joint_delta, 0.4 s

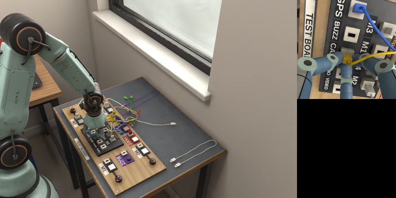R joints 13 8 137 25 26 3, 306 -40 51, 7 14 -99, 78 -63 -3, 4, tips 0 -13 146, 8 10 146, -4 2 142. Torso joints 228. Base. Camera -279 -744 934, 64 46 -61, 58 -81 0

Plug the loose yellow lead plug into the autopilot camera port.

R501516490497512507496t500514493i486486490m509496495
